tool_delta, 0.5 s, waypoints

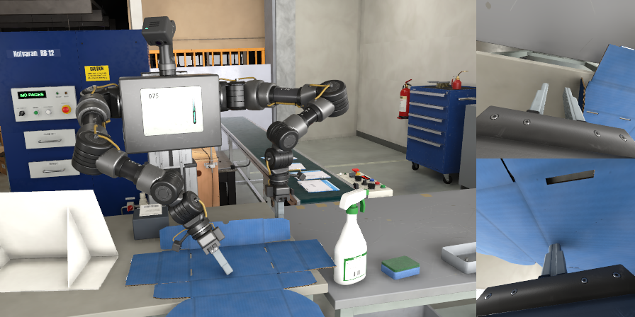R -47 568 1065, 54 82 -20, -11 30 95, 0. L 124 527 1349, 0 100 0, 13 0 -99, 30. Base. Camera 626, -1 23 97, 100 3 0

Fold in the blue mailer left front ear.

R507507510498501500500 L493559500500500501550 B500500500
